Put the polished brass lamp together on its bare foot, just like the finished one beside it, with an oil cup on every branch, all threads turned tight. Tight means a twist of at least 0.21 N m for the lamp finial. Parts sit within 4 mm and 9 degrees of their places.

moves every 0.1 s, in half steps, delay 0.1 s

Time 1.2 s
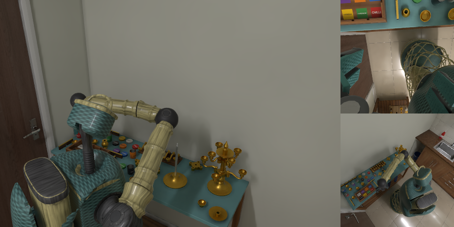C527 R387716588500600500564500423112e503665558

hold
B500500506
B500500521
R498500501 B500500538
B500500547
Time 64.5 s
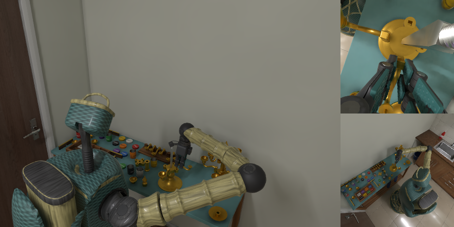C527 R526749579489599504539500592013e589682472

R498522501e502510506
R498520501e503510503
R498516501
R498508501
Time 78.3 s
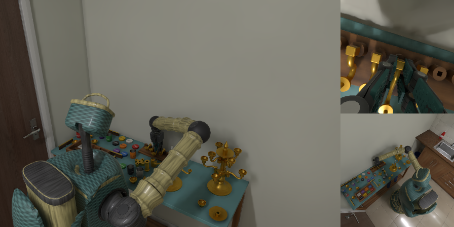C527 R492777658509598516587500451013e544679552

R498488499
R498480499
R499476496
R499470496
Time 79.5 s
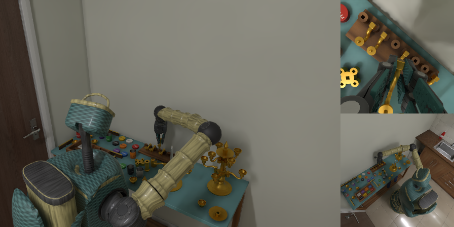C527 R496753649503598518599499488013e554671538

R536466431496408501500e566530435
R539470432496410499500e559534439
R540474430498410499500e553532441
R540480430498410499500e548534444
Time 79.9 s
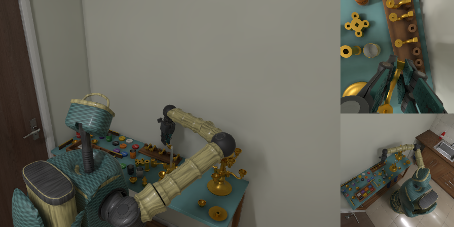C527 R505745633491599514581499559013e569677523

R539480428499408498500e544534445
R539486428499410498500e541532446
R541490426499410496500e537530448
R543492425497410497500e532530451
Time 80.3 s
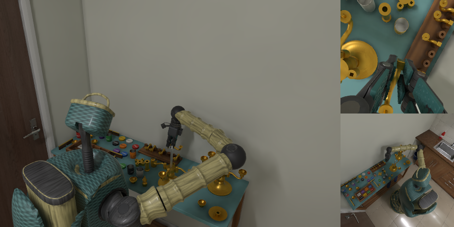C527 R514741617486599506526498597013e579684511

R541494426498410499500e529528450
R541494426499410498500e527524448
R543494425499408498500e525524449
R541496427499410498500e523524450
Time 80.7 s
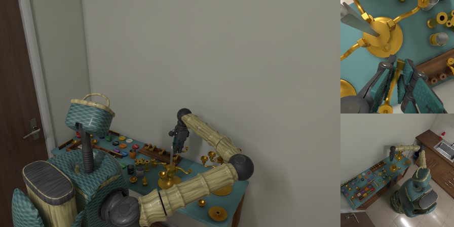C527 R523740601487599497461498592013e586689499

R540496432499416498500e521522450
R534494438501426498500e518518453
R527494450499440498500e513512461
R518498468499458498500e508510477
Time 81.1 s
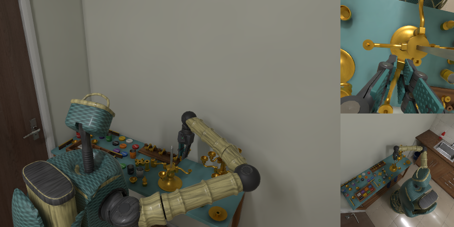C527 R530739587492599492416498555013e590694488

R511500482499474498500e504506486
R504500493500488500500
hold
hold
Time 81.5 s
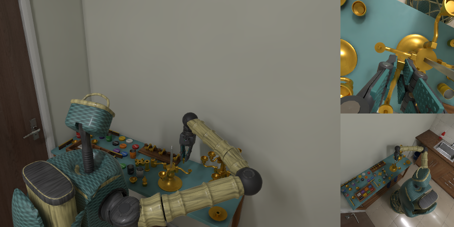C527 R533739583494599490408498540013e591696484

hold
R490502507
R480508516499500498500
R464514533
R452520543e484504561
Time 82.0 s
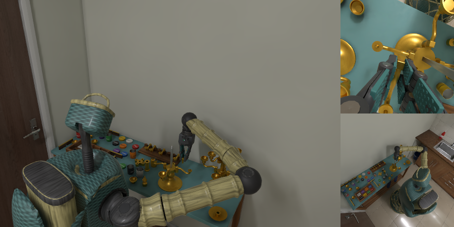C527 R531740585494599490408499540013e591695486

R447522547501498498500e482506566
R452524543e482504559
R465526531
R480528516
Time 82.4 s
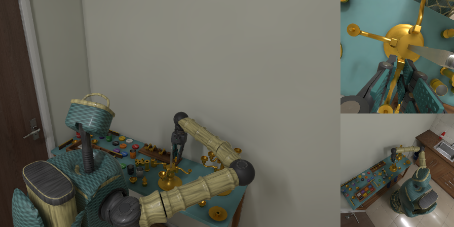C527 R521744594496599490408500539013e587696499

R493528504
R500524500
R500522500
R498522501e502516501
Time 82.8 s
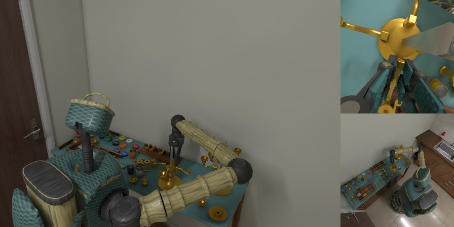C527 R518750596496599490408500540013e587698502

R498522499e502516501
R499518498e502516501
R499508498e502508499
hold
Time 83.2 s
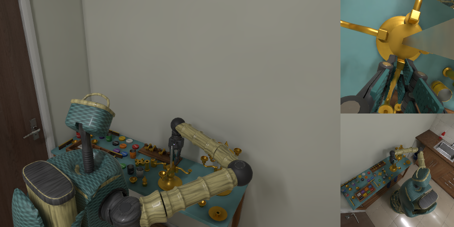C527 R518755596496599490408500539013e587701503

hold
hold
R499500498498500501510
R499500498498500501509
hold
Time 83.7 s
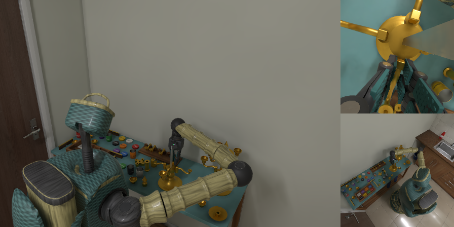C527 R518755596496599490408500540014e587701503

hold
R499492502
R499480504
R497460505500502500500
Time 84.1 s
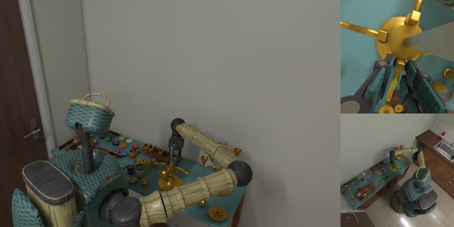C527 R518755596496599490408500540022e587701503

R492442509502506499500
R475438516502518499500e484464517
R451452525501532498500e479468533
R429472533501550498522e470468548
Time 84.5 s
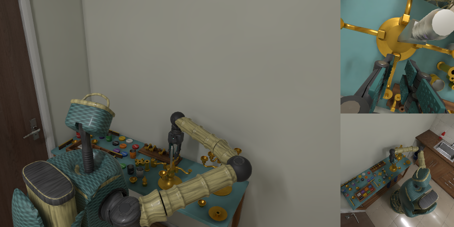C527 R516744598495599491411500545022e585694504

R409488539503566497500e462462557
R401508539505576494500e456462563
R403528539505582494500e453466566
R415546535505580494500e455476561
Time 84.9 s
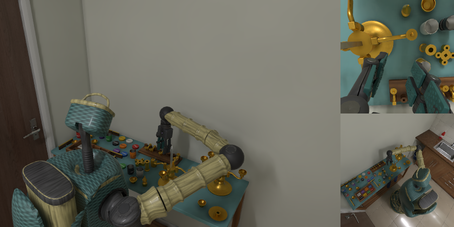C527 R498741606495600495440501580044e577686516

R429560529503574495500e457486559
R445564520503562495500e466496547
R461558516501548496500e474502539
R474546510501534498500e485506525
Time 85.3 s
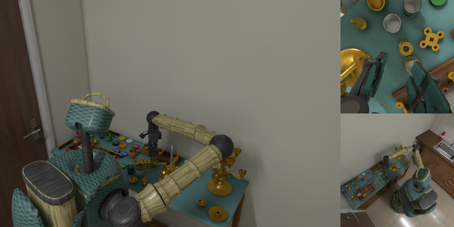C527 R483753613499600499490501599044e568683529

R483532505502522499500
R492516502502512499500
R498506501500504500500
hold
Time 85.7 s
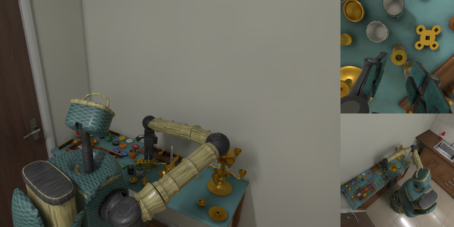C527 R479760614500600500509500600044e565683533

hold
R490512501
R482526501
R484544501e495524518
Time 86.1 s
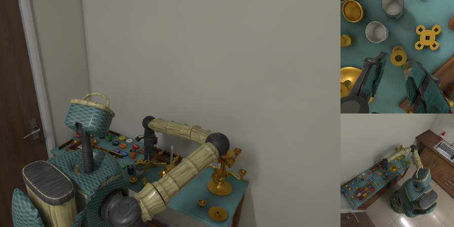C527 R478761614500600500509500600044e564684534

R491550498e498528515
R498540499e502522508
R498520501
R498506501
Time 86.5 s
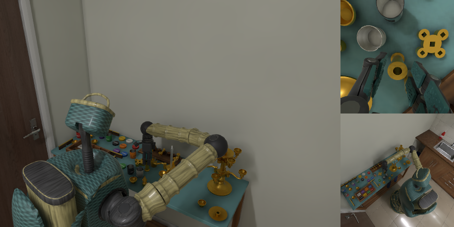C527 R476770614500600499509501600044e564688537

R500504500500500500460
R500502500500500500460
R500500500500500500460
R498498501500500500469
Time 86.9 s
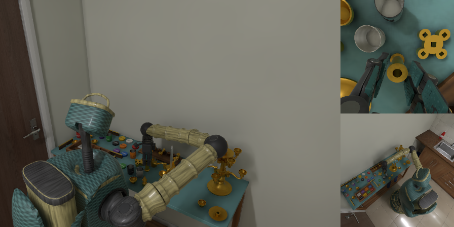C527 R476772615500600500509500600031e564689537

hold
R500494500
R499488498
R499478498
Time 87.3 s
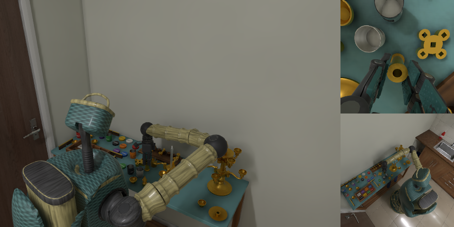C527 R476771615500600499509501600030e564689537

R500468500
R500450500e500482492
R500434500e499474488
R503410497e498458480
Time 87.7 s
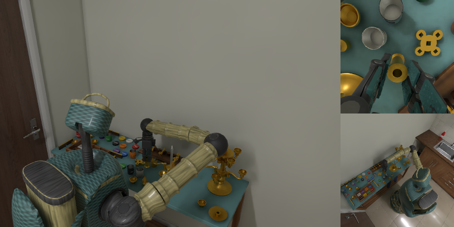C527 R476763614500600500509500600030e563685536

R506388492e498446471
R517382478e505444459
R528388467500502500500e513448446
R542394452500504500500e523454431
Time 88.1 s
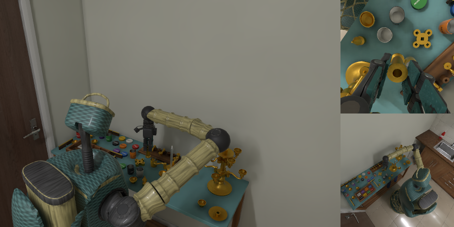C527 R478740611500600500509500600030e564675530

R549402440e529460421
R552406435500504500500e530464416
R552406437e527468415
R554406436498504499500e523470416
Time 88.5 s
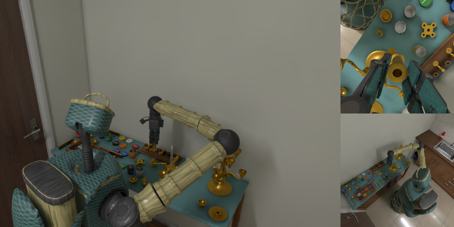C527 R489719599499600501512499599030e570666513

R552410437498504499500e520474419
R546418443e515478429
R538432453498502499500e510482441
R526454469e507488460
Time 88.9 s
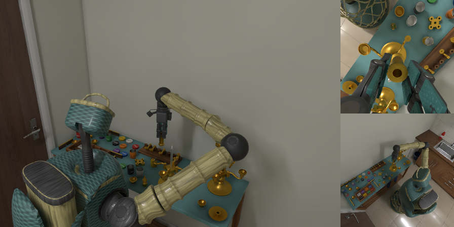C527 R499701586500600501514499599030e574661496

R515472481500502500500
R506488492
hold
R500498500
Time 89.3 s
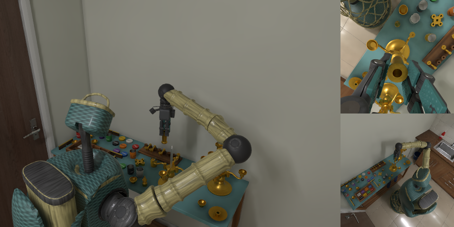C527 R502696582500600500515500599030e575659489

hold
R502498499
R513500502
R529502508
